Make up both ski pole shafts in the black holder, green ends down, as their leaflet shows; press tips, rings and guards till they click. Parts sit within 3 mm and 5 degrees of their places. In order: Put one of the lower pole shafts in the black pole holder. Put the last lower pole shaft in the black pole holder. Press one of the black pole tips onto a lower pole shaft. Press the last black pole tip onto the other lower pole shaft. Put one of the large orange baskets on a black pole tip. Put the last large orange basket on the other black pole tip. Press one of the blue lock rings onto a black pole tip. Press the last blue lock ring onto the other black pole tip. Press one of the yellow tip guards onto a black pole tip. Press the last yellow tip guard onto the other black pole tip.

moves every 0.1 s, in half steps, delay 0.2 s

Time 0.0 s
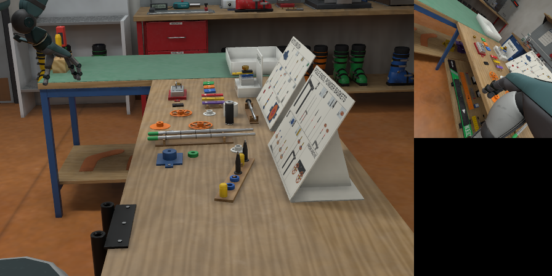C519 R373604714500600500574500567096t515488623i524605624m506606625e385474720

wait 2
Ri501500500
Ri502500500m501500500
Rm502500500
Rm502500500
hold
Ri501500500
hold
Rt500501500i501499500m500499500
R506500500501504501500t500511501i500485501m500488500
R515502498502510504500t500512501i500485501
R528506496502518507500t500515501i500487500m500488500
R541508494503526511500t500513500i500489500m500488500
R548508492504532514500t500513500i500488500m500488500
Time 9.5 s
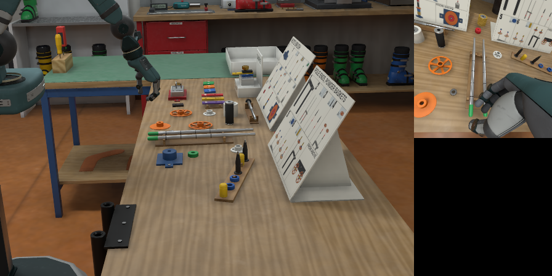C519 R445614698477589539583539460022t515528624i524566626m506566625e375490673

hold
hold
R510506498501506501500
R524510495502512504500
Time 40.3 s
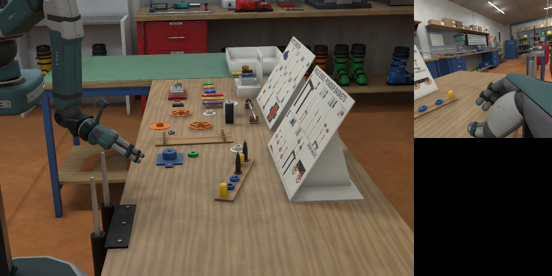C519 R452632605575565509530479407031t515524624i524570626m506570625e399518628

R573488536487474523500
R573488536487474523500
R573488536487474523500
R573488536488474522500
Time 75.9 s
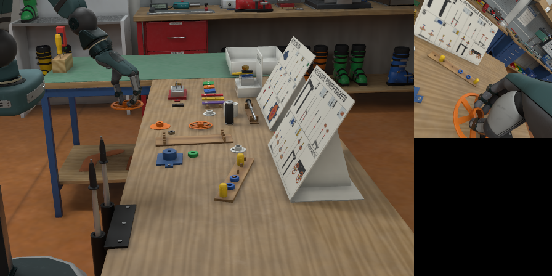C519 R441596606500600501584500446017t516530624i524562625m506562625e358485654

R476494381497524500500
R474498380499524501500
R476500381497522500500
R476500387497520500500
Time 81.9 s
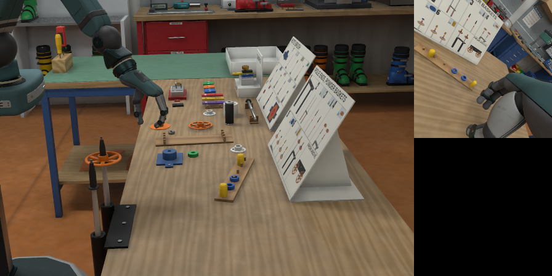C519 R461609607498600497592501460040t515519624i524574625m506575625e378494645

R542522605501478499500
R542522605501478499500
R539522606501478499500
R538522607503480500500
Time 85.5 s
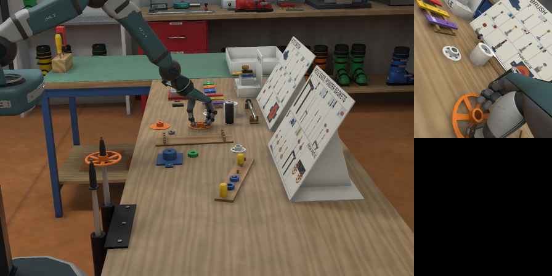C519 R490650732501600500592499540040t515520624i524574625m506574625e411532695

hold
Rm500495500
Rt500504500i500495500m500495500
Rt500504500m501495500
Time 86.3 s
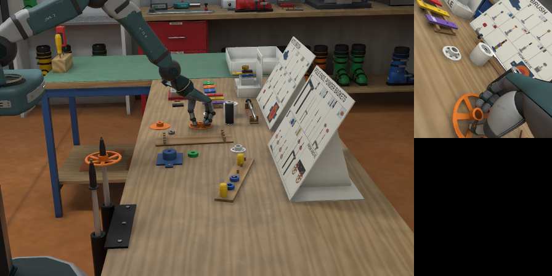C519 R490651732501600500592500540021t515528624i524564625m507564625e411532695

Rt500502499i500499499m500499499
Rt501507498i499498499m500497498
Rt501513496i499496498m499495497
R500498500t501514496i499494498
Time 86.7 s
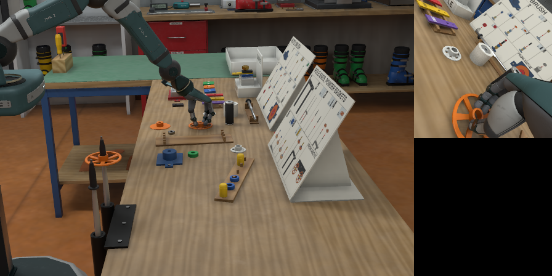C519 R490651732501600500592499540019t515529624i524562625m507562625e411532695

R500482500m499494498
R500460500501502501500m500494498
R498436490
R493422475500504500500
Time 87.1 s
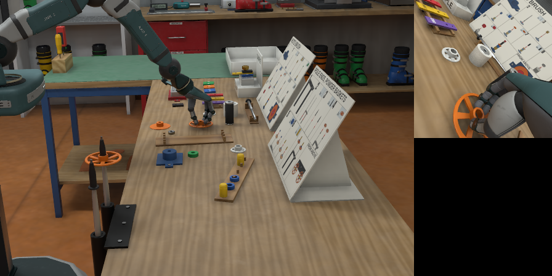C519 R490647733500600500592500539017t515530624i524562625m506562625e410529694

R486422450500506500500
R481428429499510501500
R477438415499514501500
R475448408500514500500
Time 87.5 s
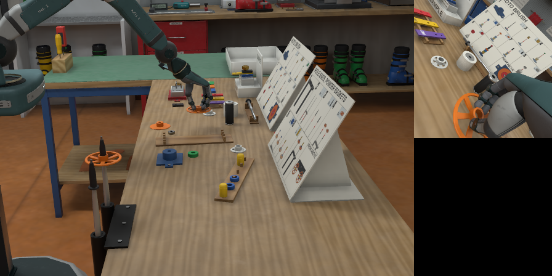C519 R487630723501600500594499534017t515530624i524562625m506562625e403515688

R475454402500516500500
R474458398499518501500
R472464397499518501500
R473466395499518501500
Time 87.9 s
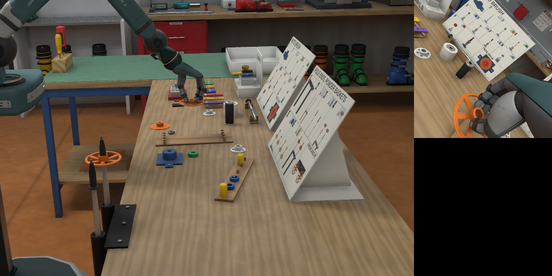C519 R482620703501600501597499523017t515530624i524562625m506562625e395504678

R475468394499520501500
R473470395499520501500
R472474391499522501500
R472474391499522501500
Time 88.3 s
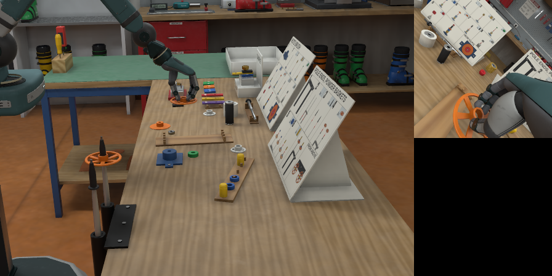C519 R476613681501600501600499509017t515530624i524562625m506562625e387496669

R472476391499522501500
R472476388499524501500
R473478390500524500500
R470478390499524501500
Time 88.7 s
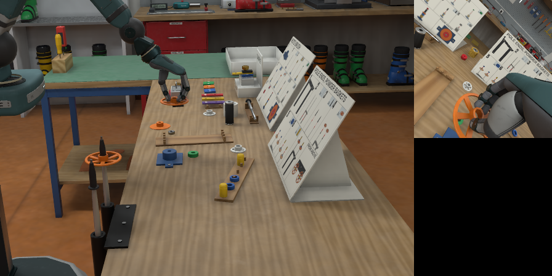C519 R470607659500600501600500492017t515530624i524562625m506562625e379492662

R470480390499524501500
R472480388499524501500
R472480388500524500500
R470482387500524500500
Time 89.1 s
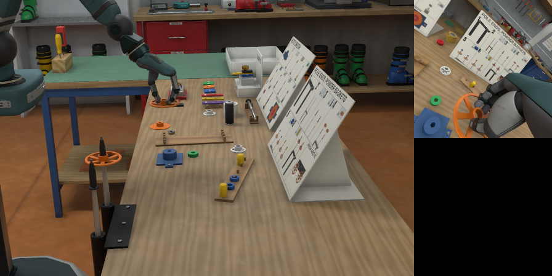C519 R463602634500600501596500472017t515530624i524562625m506562625e373490656

R470484387497524500500
R470484387499524501500
R470486387500524500500
R467486387499524499500
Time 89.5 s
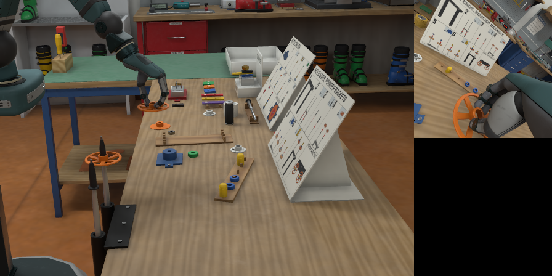C519 R458599614500600501590500457017t515530624i524562625m506562625e370489651

R467488387499524501500
R467490387499522501500
R469492385497522500500
R467492387499522499500
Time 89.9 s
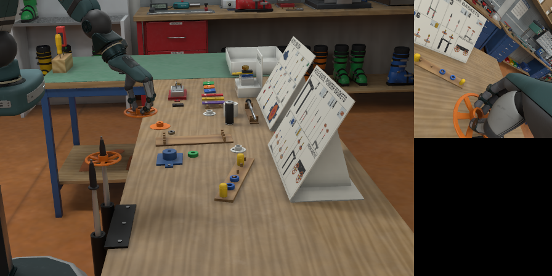C519 R452596592500600501582500442017t515530624i524562625m506562625e369490645

R467492387500522500500
R467496387499520501500
R467498387497518500500
R467498390499518499500
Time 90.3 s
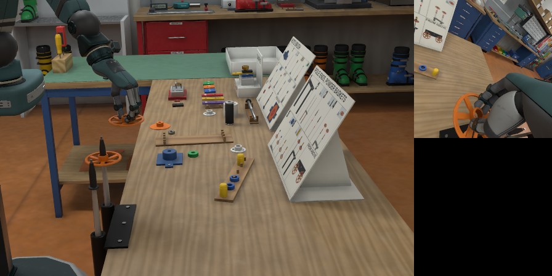C519 R446595568500600501572500430017t515530624i524562625m506562625e370493636

R468500393500518500500
R466502391500516500500
R468504393497516500500
R469504397499514499500
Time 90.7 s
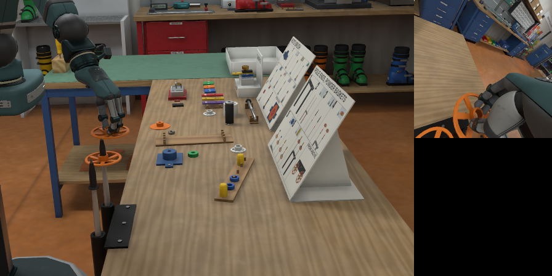C519 R440595546500600501562501421017t515530624i524562625m506562625e371499626

R476502419499510499500
R482502446499506499500
R490502472499504499500
R495500490
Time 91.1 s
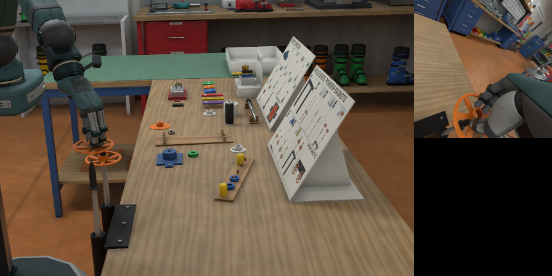C519 R435596528500600500555500416017t515530624i524562625m506562625e372505617

hold
R497500500
hold
R500500500
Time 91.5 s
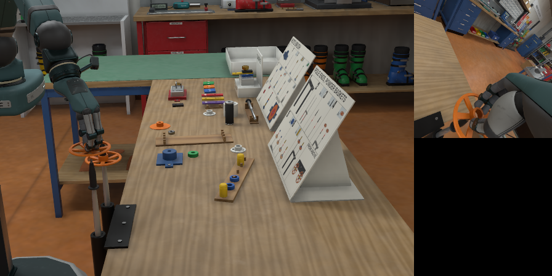C519 R435596527500600500554500416017t515530624i524562625m506562625e372505616

R500502500499498501500
R501508501497494503500
R501524501497492506500
R501540501497492506500
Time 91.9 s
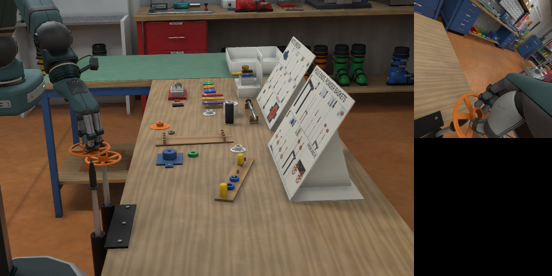C519 R434596527499600499556499417017t515530624i524562625m506562625e372505616

R500554500497494503500
R500558500
R500556500
R500544500
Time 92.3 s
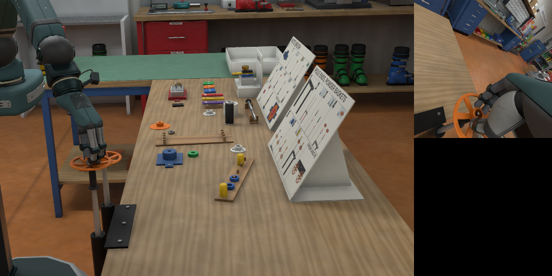C519 R435608527497600497560500420017t515530624i524562625m506562625e374509613

R500532500
R500524500
R500518500
hold
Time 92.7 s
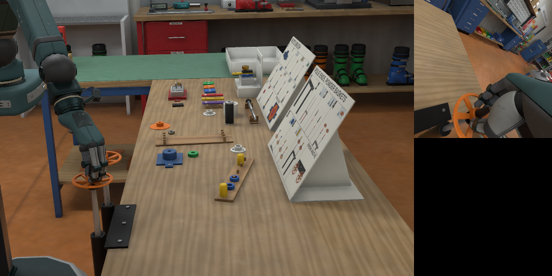C519 R435615527497600497559500420017t515530624i524562625m506562625e376513610

hold
hold
Rt500506499i499497500m500497499
Rt500501500i500499500m500499500
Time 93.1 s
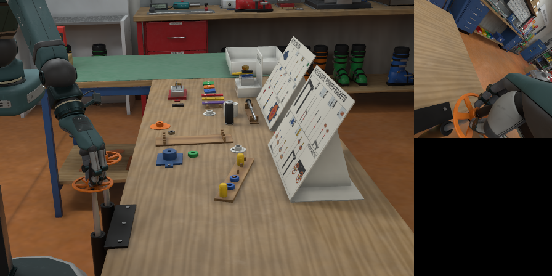C519 R435616527497600497559500420017t515530624i524562625m506562625e376513610

Rt500498500i500502500m500502500
Rt500496500i500504500m500504500
Rt500490500i500511500m500512500
Rt500490500i500510500m500512500
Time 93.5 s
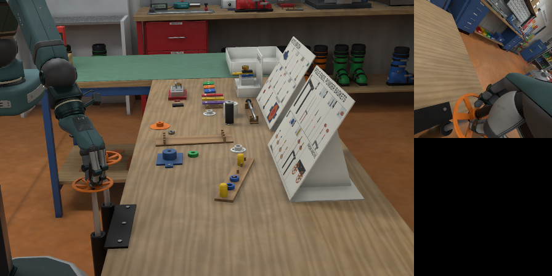C519 R435616527497600497559500420021t515528624i524564625m506564625e376513610

Rt500494500m500508500
hold
hold
hold
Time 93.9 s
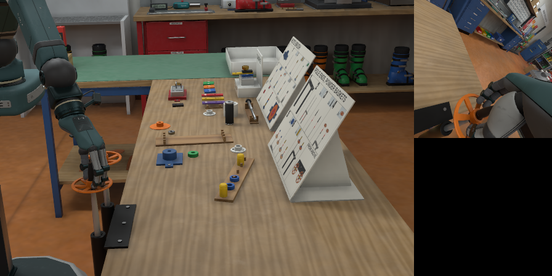C519 R435616527497600497559500420040t515519624i524574625m506575625e376513610

hold
R500496500
hold
hold
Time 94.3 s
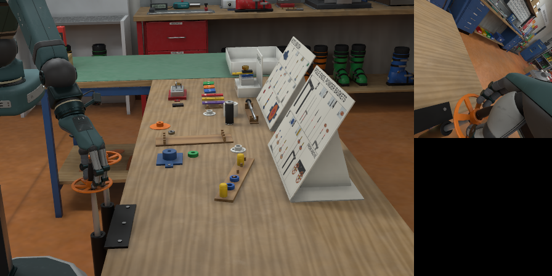C519 R435615527497600497559500420040t515519624i524574625m506575625e376513610

hold
hold
hold
R500478500t500498500i500502500m500502500
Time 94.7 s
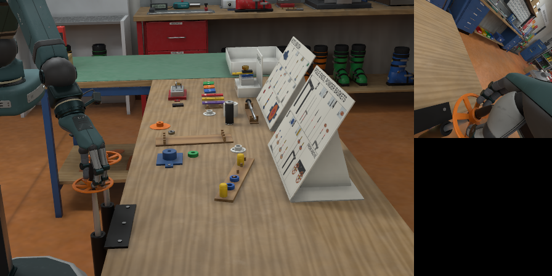C519 R435615527497600497559500420040t515519624i524574625m506575625e376513610

R501456501
R509434508500498500500
R522430517500496500500
R551458536500490500500
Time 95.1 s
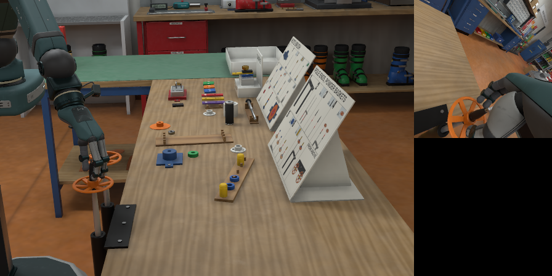C519 R435607527497600497560499420043t515518624i524576625m506577625e375509613

R578496554501486499500
R591520560503484500500
R592528562501482501500
R590530565500482500500
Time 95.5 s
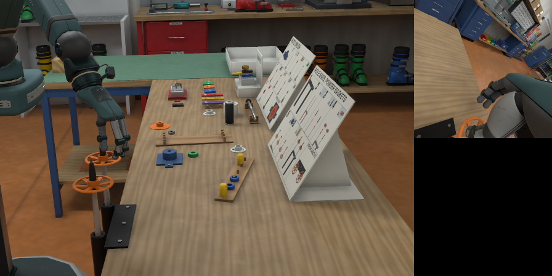C519 R450603537498600498567500426044t515518624i524576625m506577625e379509617

R587532568500484497500
R587530571501484499500
R584532574501484499500
R580532575501484499500
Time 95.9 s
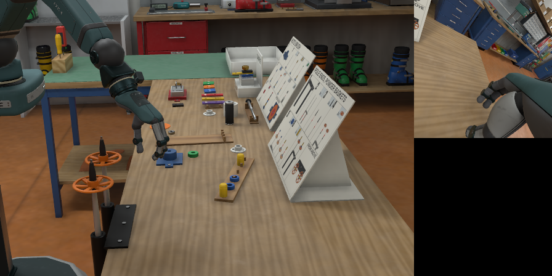C519 R468610551498600498576500435044t515518624i524576625m506577625e389513620

R578530578501484499500
R576530580501484499500
R576532582501484499500
R572534584501484499500
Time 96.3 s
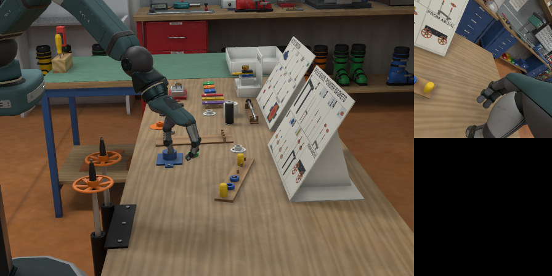C519 R485617568499600498583500445044t515518624i524576625m506577625e397519625

R571530586501484499500
R569530584501484499500
R570532587501484499500
R567532587501484499500
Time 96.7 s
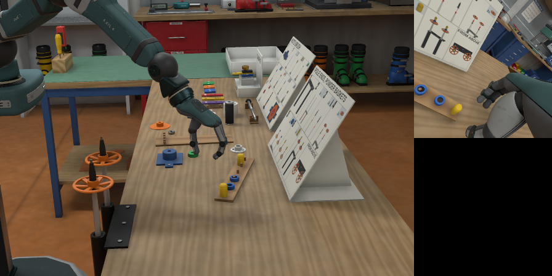C519 R500624585499600499589501455044t515518624i524576625m506577625e406525630

R562528583501486499500
R549522565501490499500
R534516546501492499500
R517508526
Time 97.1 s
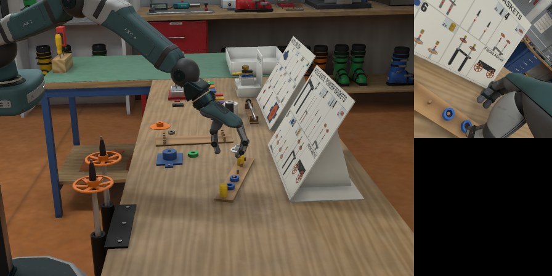C519 R513630602499600500594501465044t515518624i524576625m506577625e413533636

hold
hold
hold
R500514500
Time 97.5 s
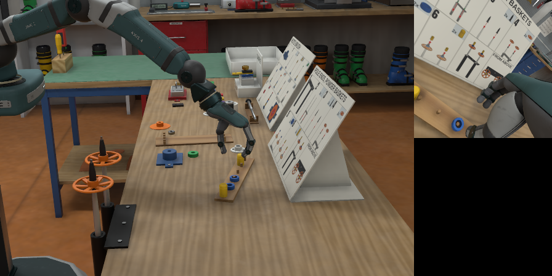C519 R515631605500600500594500466044t515518624i524576625m506577625e414535638

R500532500
R500548500
R500558500
R500558500500500497500
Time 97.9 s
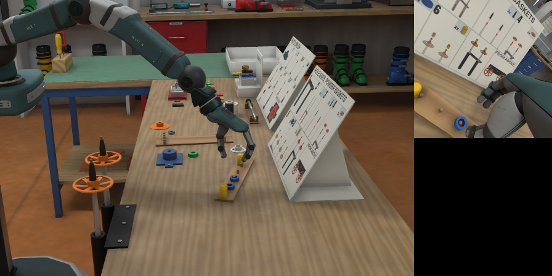C519 R515637605499600500594501466044t515518624i524576625m506577625e416538637

R500550500
R499536501
R500524500500500500500
R500514500
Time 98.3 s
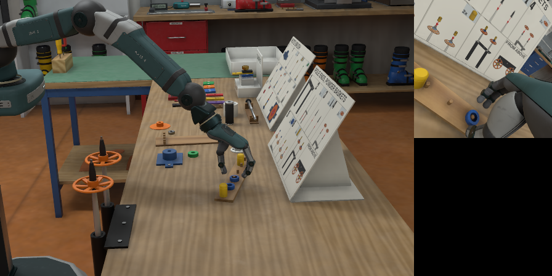C519 R515648605500600500594500466044t515518624i524576625m506577625e418545637

hold
hold
hold
Rt500506500i500495500m500495500
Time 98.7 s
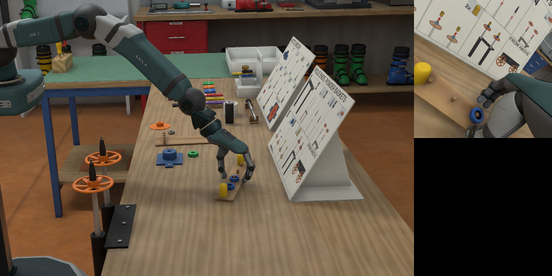C519 R515649605500600500594500466044t515518624i524576625m506577625e418547636

hold
Ri500495500m500495500
Rt500504500i500495500m500495500
Rt500504500i500495500m500495500
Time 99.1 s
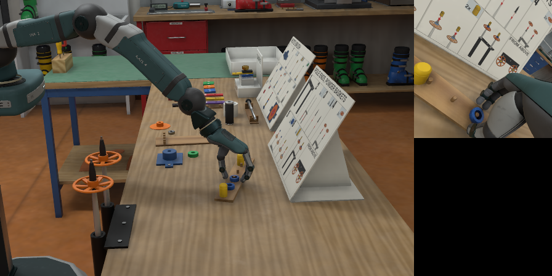C519 R515649605500600500594500466034t515523624i524571625m506572625e418546636

Rt500504500i500495500m500495500
Rt500504500i500495500m500495500
Rt500504500i500495500m500495500
Rt500504500i500495500m500495500
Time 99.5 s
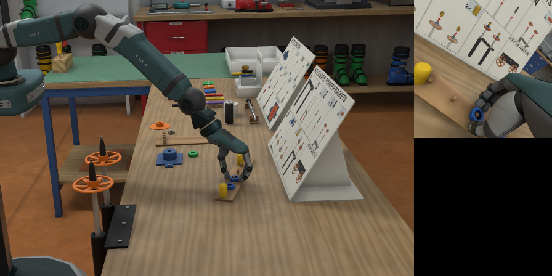C519 R515649605500600500594500466024t515527624i524566625m506566626e418546636

Rt500503499i499499499m500499499
Rt501509498i499497499m500497498
Rt501515496i499495498m500494497
R500490500t501516495i499493498m500493497
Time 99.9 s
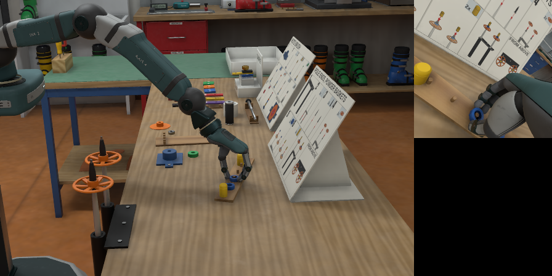C519 R515649605500600500594500466022t515528624i524564625m506564625e418546636

R500472500t501516495i499491497m499492497
R488454495500502500500i498491498
R470440486500504500500
R449434473500506500500m500492497
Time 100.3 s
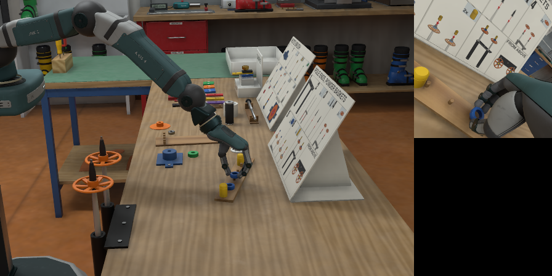C519 R514644605501600500594499466019t515530624i524564625m506564625e417542637

R432436465501510501500
R420442460501512501500
R417444458500512503500
R416446456500512503500
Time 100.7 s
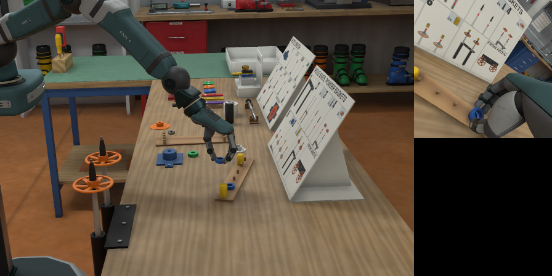C519 R500631598501600500591499459019t515529624i524564626m506564625e408525635

R414448455500512503500
R413450456500514500500
R413450456500514500500
R414450455500514503500
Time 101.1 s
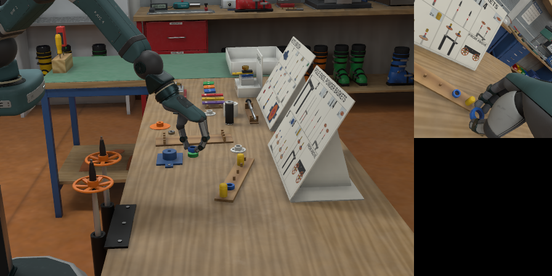C519 R482619589501600500587499451019t515529624i524564626m506564625e396511634

R413448453500516503500
R413450453501516501500
R413450453501516501500
R411450452500516503500
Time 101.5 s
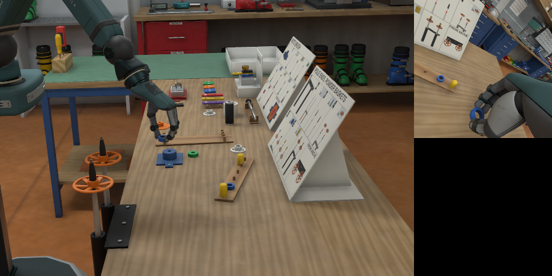C519 R464608580501600500581499441019t515529624i524564626m506564625e383500634

R411452452500518503500
R411456452500518500500
R408462452500520500500
R421476459501516501500
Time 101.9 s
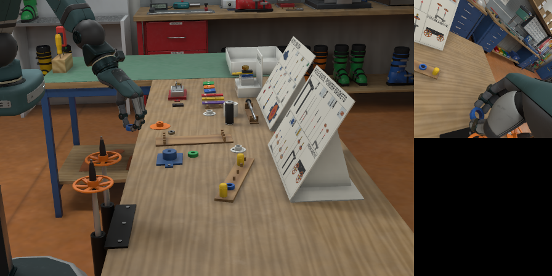C519 R446598571501600500573499431019t515529624i524564626m506564625e370493637

R446498470500510503500
R469508480499506501500
Rt500514496i499491497
hold
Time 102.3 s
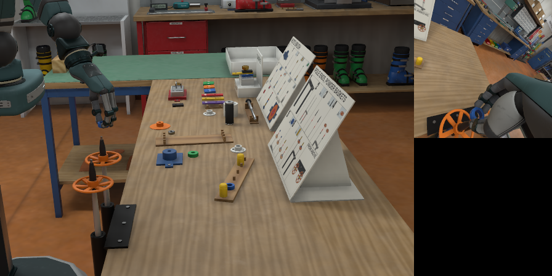C519 R434596565500600500566499425019t515529624i524564626m506564625e365491637

R499500499
hold
R499508499501500501500
R499522499501502501500
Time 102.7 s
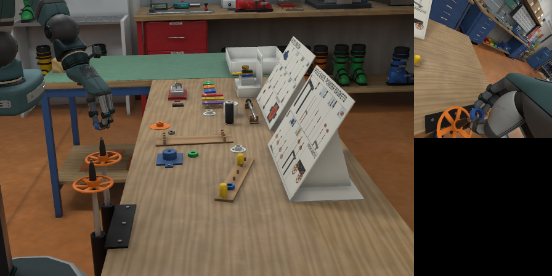C519 R434596564500600500566499425019t514529624i524563625m506564625e365491637

R500538497
R500548500
R500550500
R500548500500500500500
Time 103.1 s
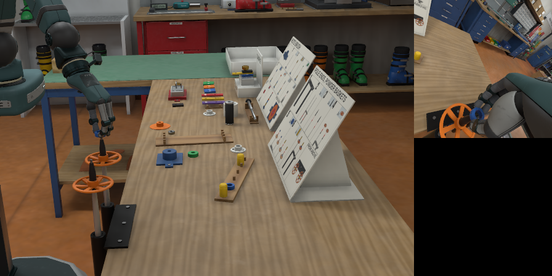C519 R433603564500600501566500424019t514529624i524563625m506564625e367493634

R500540500
R500530500t502515496m500493498
R500520500
R499516501
